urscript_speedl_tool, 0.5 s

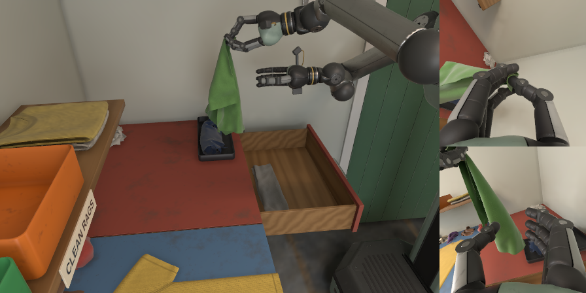R 132 401 1027, -100 4 -2, -1 24 97, 44, tips 0 -32 145, 23 30 147, 0 30 147, -23 30 147. L 26 242 949, -94 26 22, -15 -90 42, 0, tips 0 1 140, 23 1 143, 0 -13 148, -23 2 143. Base. Camera 1511, -1 54 84, 100 3 0

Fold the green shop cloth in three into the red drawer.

speedl(in_tool([-0.006, -0.002, 0.002, 0.00, 0.03, -0.06]), a=5) # right
rq_move(164) # right
set_thumb([0.000, 0.000, 0.000]) # right
set_index([0.000, 0.000, 0.000]) # right
set_middle([0.000, 0.000, 0.000]) # right
set_ring([0.000, 0.000, 0.000]) # right
speedl(in_tool([0.001, 0.001, 0.002, 0.00, 0.00, 0.00]), a=5) # left
rq_move(255) # left
set_thumb([0.000, 0.000, 0.000]) # left
set_index([0.000, 0.000, 0.000]) # left
set_middle([0.000, 0.000, 0.000]) # left
set_ring([0.000, 0.000, 0.000]) # left
set_base([0.000, 0.000, 0.000])
